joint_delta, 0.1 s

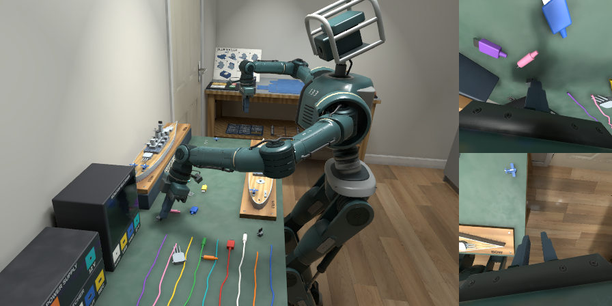R joints 106 79 -100 114 95 -95 17, 379 -379 149, -2 -1 -100, 30 -95 0, 23. L joints 82 53 -96 82 -117 68 -107, 584 387 26, 34 24 -91, -59 81 -1, 0. Torso joints 388. Base. Camera 298 1252 655, 9 -90 -42, -99 -11 3

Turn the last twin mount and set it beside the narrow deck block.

L513494508490517526508501 B500500500
